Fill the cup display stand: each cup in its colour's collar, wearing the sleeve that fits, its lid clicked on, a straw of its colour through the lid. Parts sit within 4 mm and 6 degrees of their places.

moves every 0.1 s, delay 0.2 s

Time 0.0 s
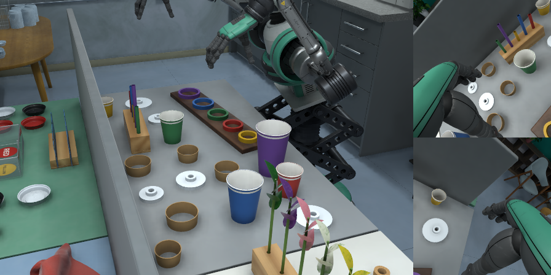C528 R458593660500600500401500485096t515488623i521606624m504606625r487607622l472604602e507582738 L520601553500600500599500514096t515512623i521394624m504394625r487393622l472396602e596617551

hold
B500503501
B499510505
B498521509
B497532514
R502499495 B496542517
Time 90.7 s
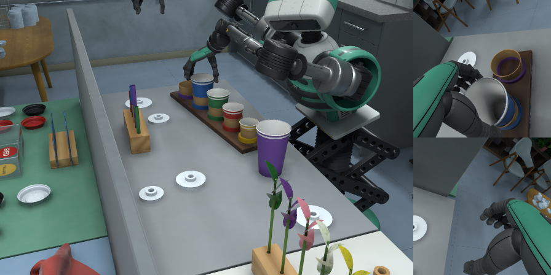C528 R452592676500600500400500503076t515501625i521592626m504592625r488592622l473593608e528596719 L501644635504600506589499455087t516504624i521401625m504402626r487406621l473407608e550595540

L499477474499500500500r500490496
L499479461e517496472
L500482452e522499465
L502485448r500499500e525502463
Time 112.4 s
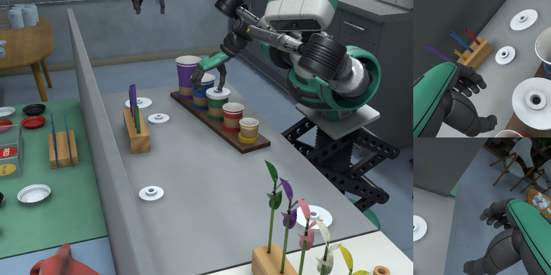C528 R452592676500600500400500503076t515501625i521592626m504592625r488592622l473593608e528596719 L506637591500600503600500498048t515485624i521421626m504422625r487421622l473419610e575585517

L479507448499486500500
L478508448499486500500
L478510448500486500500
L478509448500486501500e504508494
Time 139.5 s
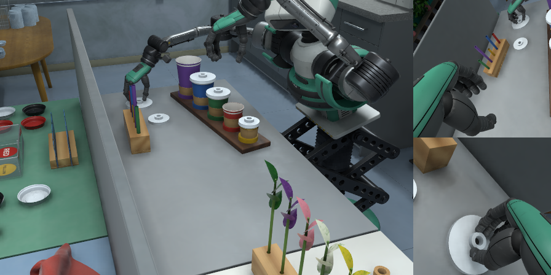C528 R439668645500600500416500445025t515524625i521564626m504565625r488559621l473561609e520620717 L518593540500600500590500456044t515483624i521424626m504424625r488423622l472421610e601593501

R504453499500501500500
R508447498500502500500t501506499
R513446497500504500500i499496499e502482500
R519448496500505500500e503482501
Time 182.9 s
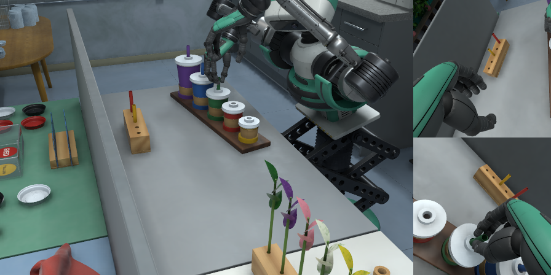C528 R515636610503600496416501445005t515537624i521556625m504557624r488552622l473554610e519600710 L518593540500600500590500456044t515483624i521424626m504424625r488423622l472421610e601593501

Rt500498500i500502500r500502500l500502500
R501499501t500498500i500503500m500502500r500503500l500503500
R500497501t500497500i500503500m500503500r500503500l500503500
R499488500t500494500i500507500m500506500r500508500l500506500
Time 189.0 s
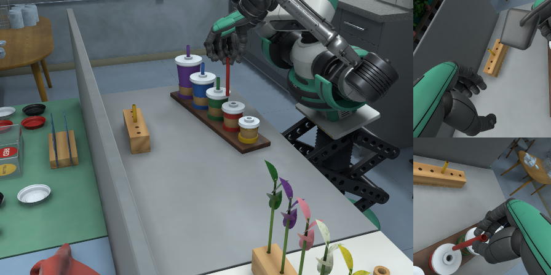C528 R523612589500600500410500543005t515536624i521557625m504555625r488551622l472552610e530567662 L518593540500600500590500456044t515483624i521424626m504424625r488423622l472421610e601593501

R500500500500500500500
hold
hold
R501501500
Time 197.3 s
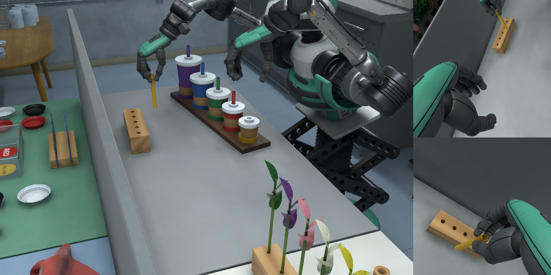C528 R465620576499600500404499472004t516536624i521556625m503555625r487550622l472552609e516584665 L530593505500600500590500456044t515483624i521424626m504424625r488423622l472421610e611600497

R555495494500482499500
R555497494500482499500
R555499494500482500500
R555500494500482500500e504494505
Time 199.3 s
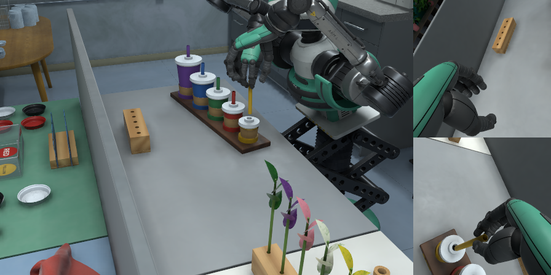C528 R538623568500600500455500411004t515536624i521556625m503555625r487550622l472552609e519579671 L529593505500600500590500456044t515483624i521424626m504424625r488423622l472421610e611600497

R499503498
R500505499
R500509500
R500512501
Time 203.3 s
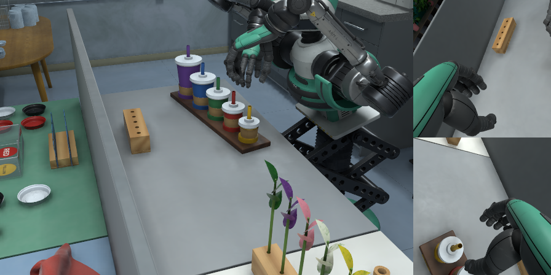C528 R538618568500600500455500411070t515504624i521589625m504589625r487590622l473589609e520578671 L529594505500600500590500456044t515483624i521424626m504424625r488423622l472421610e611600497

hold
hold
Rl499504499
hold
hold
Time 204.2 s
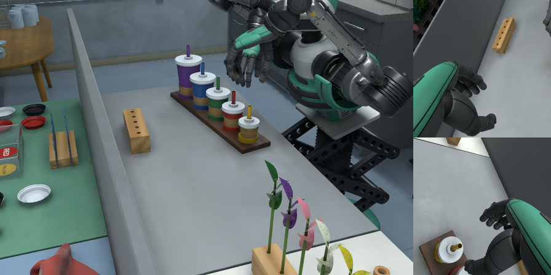C528 R538618568500600500455500411070t515504624i521589625m504589625r487590622l472592608e520578671 L529593505500600500590500456044t515483624i521424626m504424625r488423622l472421610e611600497

hold
hold
hold
hold
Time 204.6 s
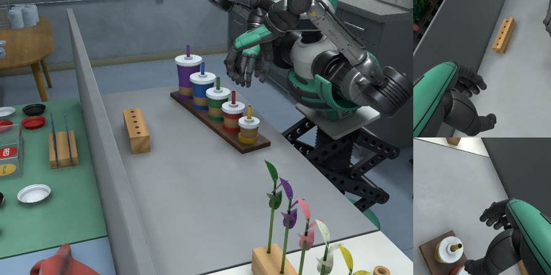C528 R538618568500600500455500411070t515504624i521589625m504589625r487590622l472592608e520578671 L529593505500600500590500456044t515483624i521424626m504424625r488423622l472421610e611600497

hold
hold
hold
hold
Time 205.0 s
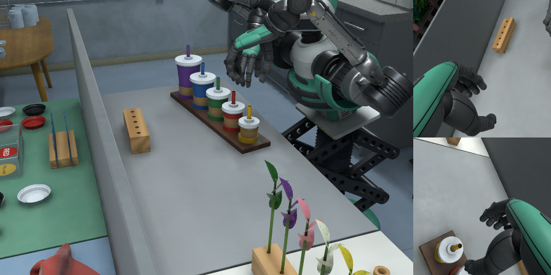C528 R538618568500600500455500411070t515504624i521589625m504589625r487590622l472592608e520578671 L529593505500600500590500456044t515483624i521424626m504424625r488423622l472421610e611600497

done
